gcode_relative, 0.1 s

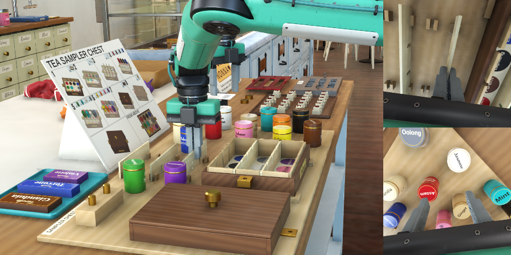R 643 -314 137, -1 1 -100, -61 -79 0, 61. L 627 5 56, 0 0 -100, -100 0 0, 3. Base. Camera 231 1196 451, 31 -92 -26, -95 -31 -3

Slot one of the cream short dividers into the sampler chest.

T2 G91 G1 X-1.6 Y0.5 Z18.8 A0.0 B0.0 C0.0 S0.0
